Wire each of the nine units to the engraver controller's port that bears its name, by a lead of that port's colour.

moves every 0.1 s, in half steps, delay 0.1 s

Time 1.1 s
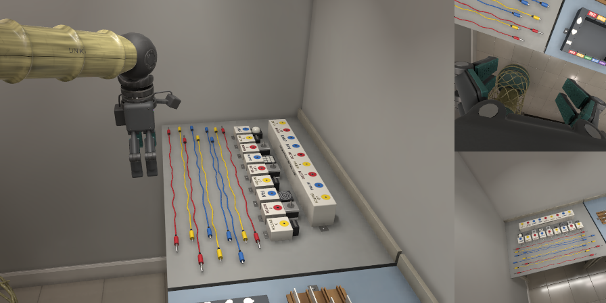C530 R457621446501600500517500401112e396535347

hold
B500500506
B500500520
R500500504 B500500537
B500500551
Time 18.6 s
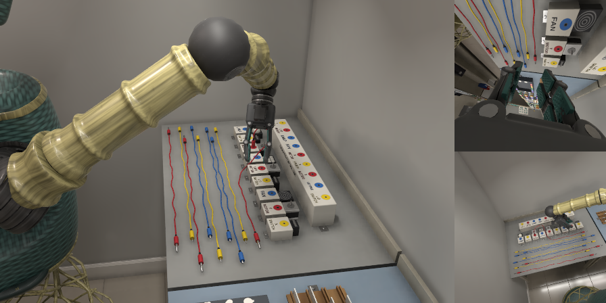C530 R523657507495574433600500492040e496557446

R497524436469458499500e459458546
R497532432468462496500e472474542
R495548422464470494500e490498538
R496564417463478493500e503520543
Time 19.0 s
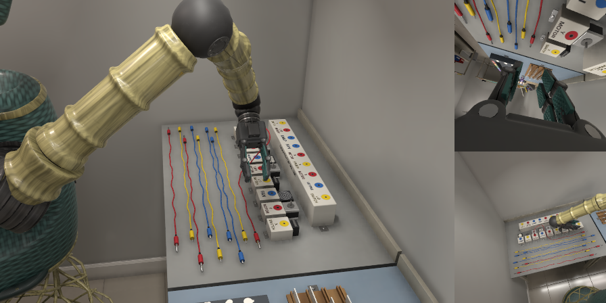C530 R523665492517556419598499520040e490552453

R497578432472488493500e517538544
R495580451482496495500e525546537
R497564473490500497500e522540526
R498542487
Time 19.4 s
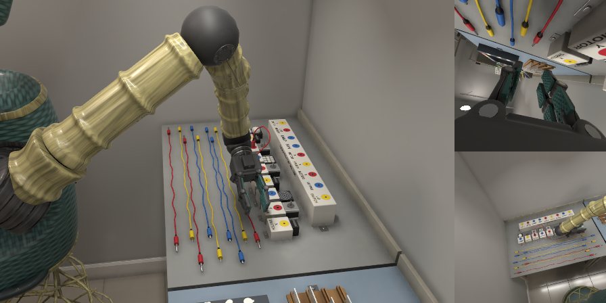C530 R522681481522542412597500525040e494560461

R499520497
hold
hold
hold
R500500500500500500480
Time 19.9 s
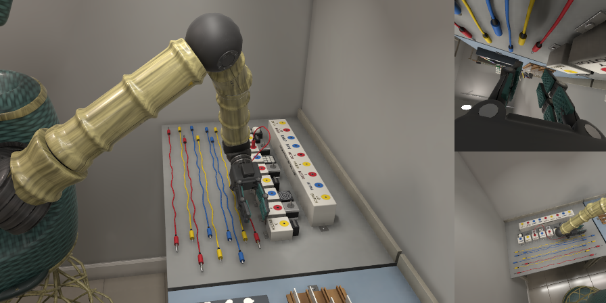C530 R522683480523542412597499525040e495562462

hold
hold
hold
R500504496
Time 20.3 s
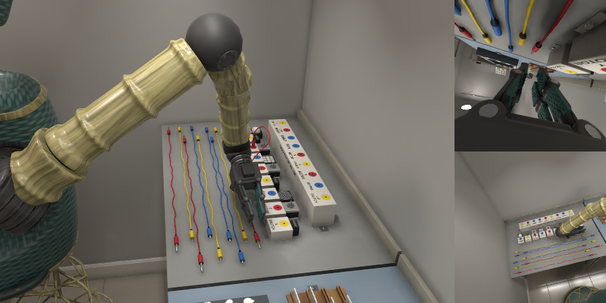C530 R522683480523542412597499525020e495562462

R500512488
R498524483500498500500
R500536479502498501500
R500540484e518526496
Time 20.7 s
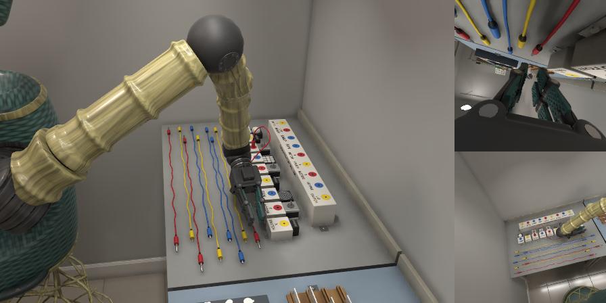C530 R522687478523542412597500526020e496564462

R500534491e516526500
R497522496e510516503
R494510499
R494502503
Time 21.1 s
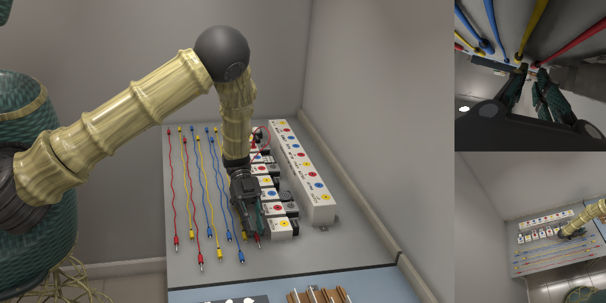C530 R522693476523542412597500525020e499568462

R500504509
R503506511
R502508508
R500508504500498500480
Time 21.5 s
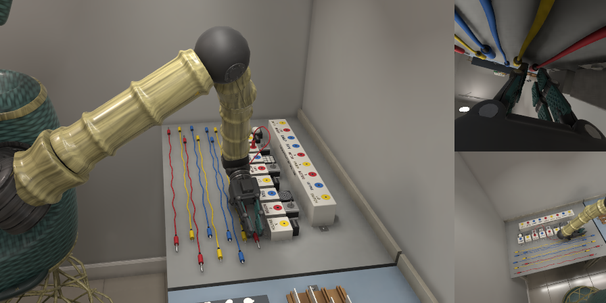C530 R522694477523543413597500525020e499569464

hold
hold
hold
R502496501
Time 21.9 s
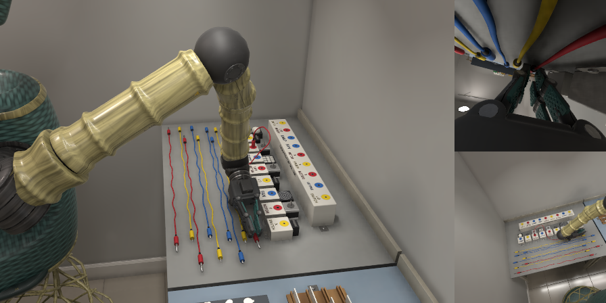C530 R522695477524542413597500526012e499569464

R501482503
R505454507506500501500e488468473
R509424517514500503500e482448446
R517412523526502507500e479436418
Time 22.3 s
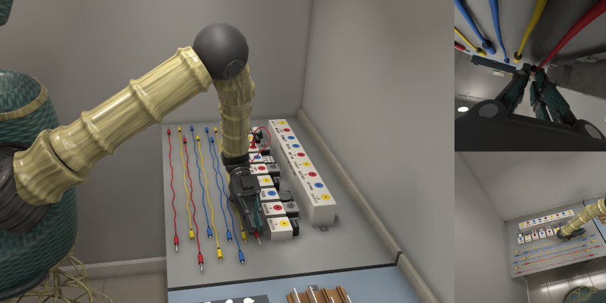C530 R523688479524545414596500526012e496562458

R524412531538506510500e480440395
R530416542546510512500e485456384
R532424545549512511500e491474389
R534432551550514509500e496490404
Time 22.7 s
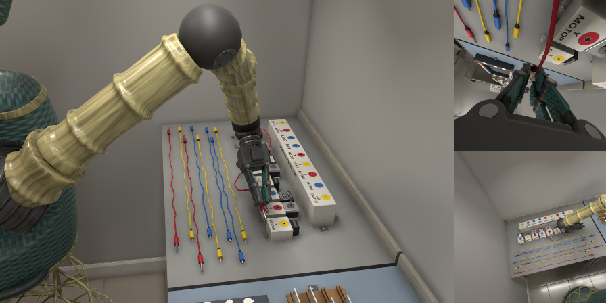C530 R528669487515570430598500522012e493552435

R536438559548516508500e502502419
R537444564549518507500e506512435
R539452570550518505500e511516444
R541460575549518502500e514522455
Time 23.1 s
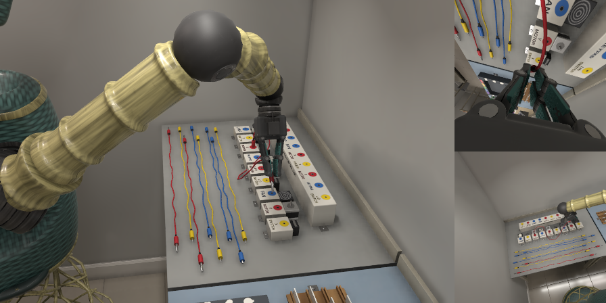C530 R535656500504591459600500510012e494554420

R541466578550518500500e517528461
R542474581550518500500e518532464
R541484582551518499500e519534470
R541494582550520496500e520536472
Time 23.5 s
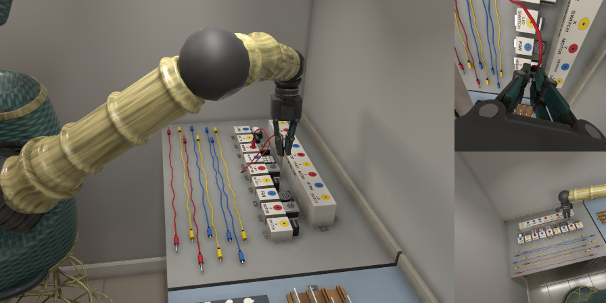C530 R545648519500600499600500495012e498560414

R539502581551518494500e523540476
R542512585550520493500e522540485
R545524592546522491500e525540505
R549540589534522492500e526538528
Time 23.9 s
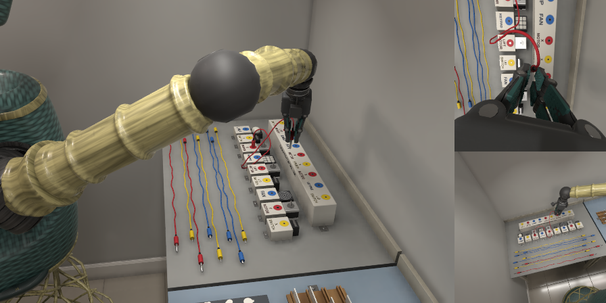C530 R553649535505595530598500482012e503568412

R545558580519518495500e526536551
R536560559508510498500
R522550531
R510532510
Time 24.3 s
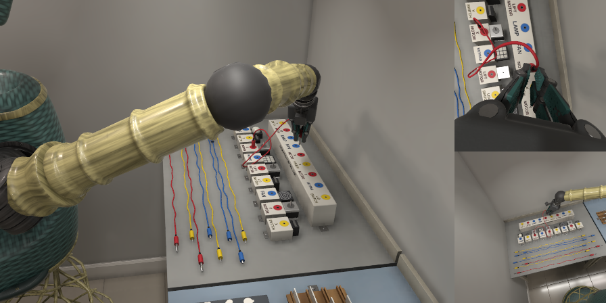C530 R562659550511591540596501472012e507575422

hold
hold
hold
hold
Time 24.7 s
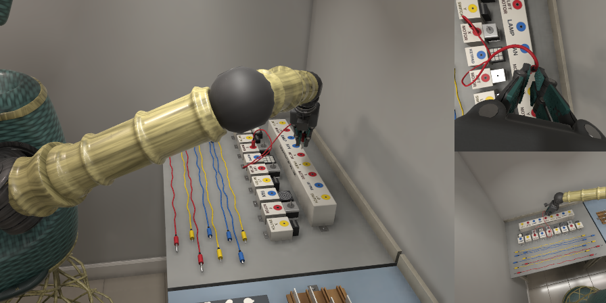C530 R563662550511591541596500472012e508575423

R499510502500500496500
R497518505498500492500
R497522505498500492500
R496522503498500495500
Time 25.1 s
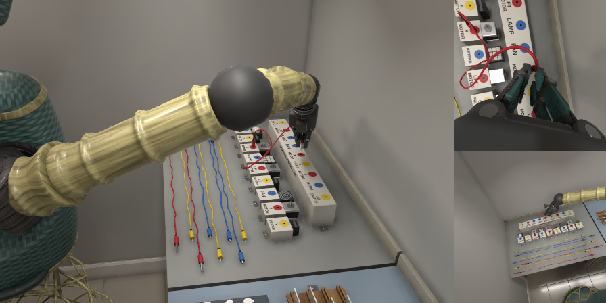C530 R563665551515590540596496472012e507574424

R497520501
R500516500
R500512500
R500510500
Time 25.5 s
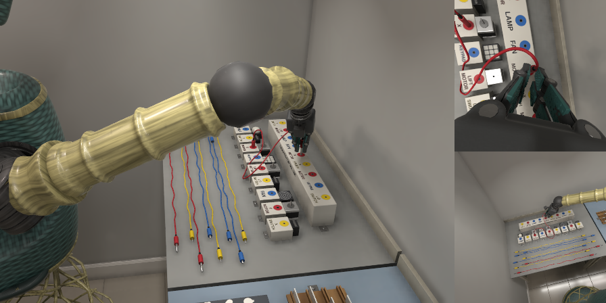C530 R563669551516590540596495472012e508575426

R500510500
R500512500
R499512502
R500512500
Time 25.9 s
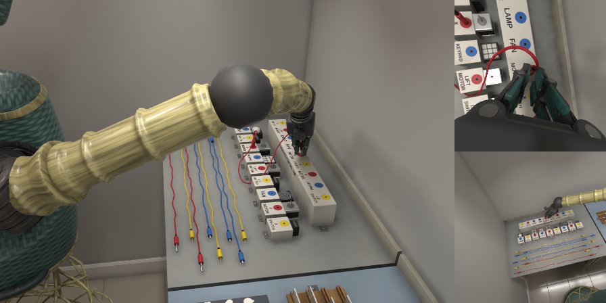C530 R563671551516590540596495472012e508575426

R500512500496500503500
R500508500496500507500
R500504500495500509500
R498504499496500507500
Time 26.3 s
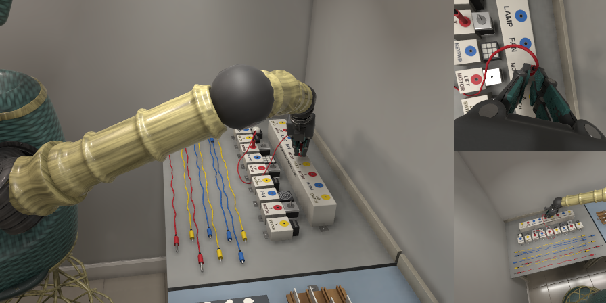C530 R563672551513591539596498472012e509577427

R497510501497500505500e506514501
R497518501e506516501
R498524499e505512503
R498528499e506512506
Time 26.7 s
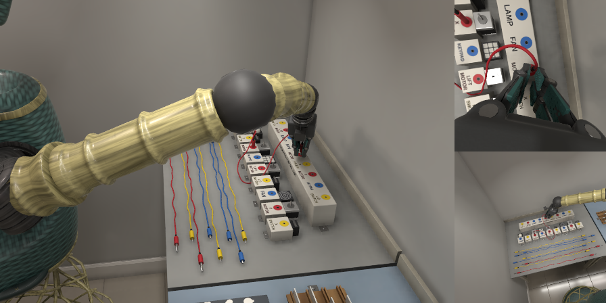C530 R563672551512591539596499472012e509579426

R500534500e507514508
R500538500
R500530500
hold
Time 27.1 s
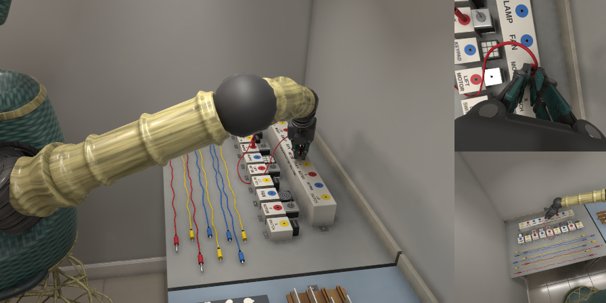C530 R563675551512591539596500472012e510580426

hold
R500516500
R500508500
R500498500
R498496499
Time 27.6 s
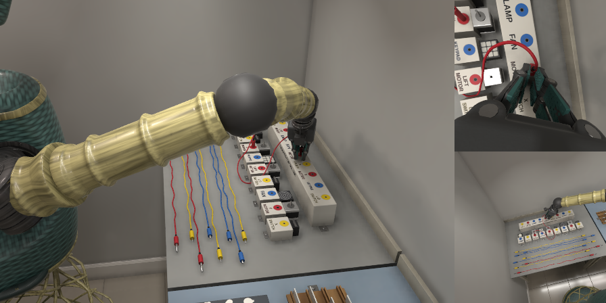C530 R563675551511592539596500472012e510580427

hold
hold
R498498499500500500512
hold
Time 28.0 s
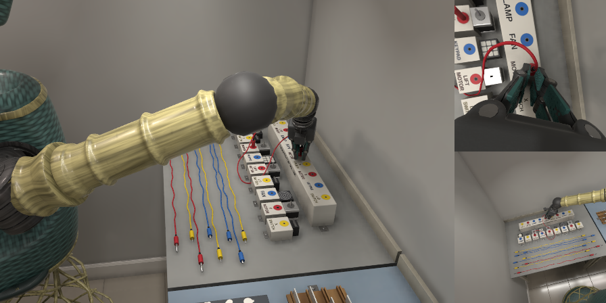C530 R563675551511592538596500472013e510579427

hold
R499500502
R499492502
R499476502
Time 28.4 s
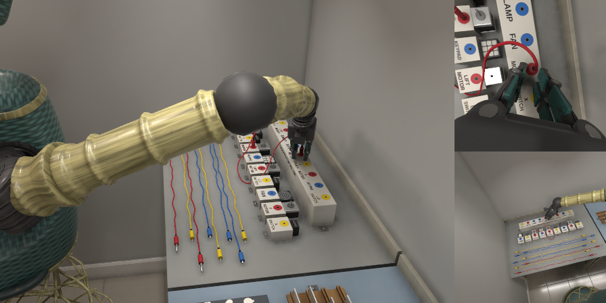C530 R563675551511592538596500472024e510579427

R494450506500502500500
R486422513500504500500e483464502
R476416523495514502500e474448522
R466432532485530506500e462434559
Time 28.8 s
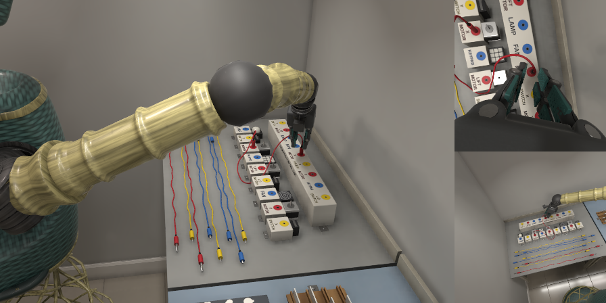C530 R560660553512592536594500467024e506571428

R462452539482542508500e458432584
R465468538481546510500e458444589
R468476533482548513500e463460587
R470480529481548514500e468476585
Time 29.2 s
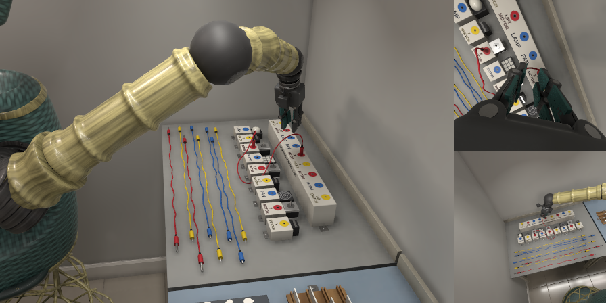C530 R551652562513598516575500434024e497559446

R470482534482546515500
R470486538483546518500
R470488538487546520500
R470490538488546521500
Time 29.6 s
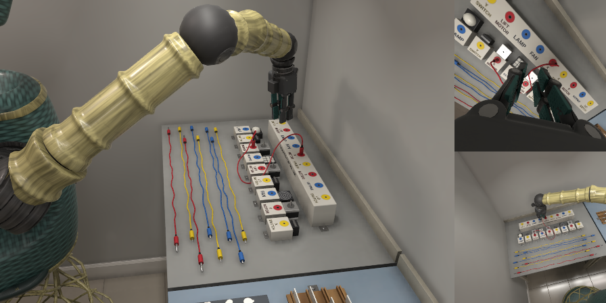C530 R545649570502600502548500412024e492558464

R469490540490546522500
R468492542492546523500e498526554
R468496542495546522500e502528542
R468498542496544523500e504530539
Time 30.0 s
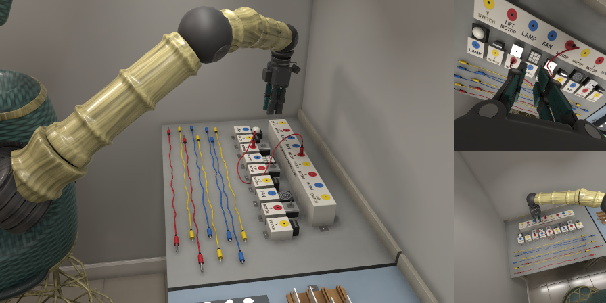C530 R538647579485599498514500401024e490563476

R467498543498544524500e503528531
R466500545501546523500e504524525
R466504545503546524500e506522515
R464504544505546524500e509518505
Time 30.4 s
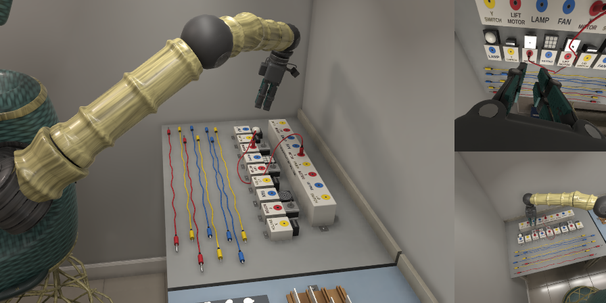C530 R530647588468594507480500402024e491568482

R464506544508546523500e512512495
R464508544509546521500e511508488
R464510544511546522500
R464512544513546521500
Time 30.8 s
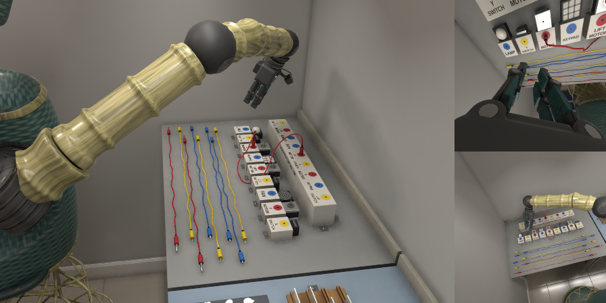C530 R523649597459588523451500413024e493570480

R465512542517548519500
R464514540518548517500
R462516539519546515526
R462520539520546513500
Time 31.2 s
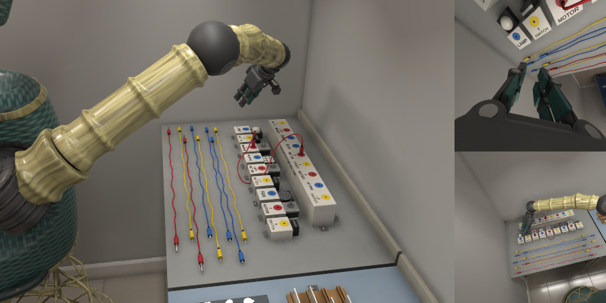C530 R515652606460579547424500435030e494568474

R461524538522546514500
R461524538524546511500
R459530537526544510500
R453538540529542509500
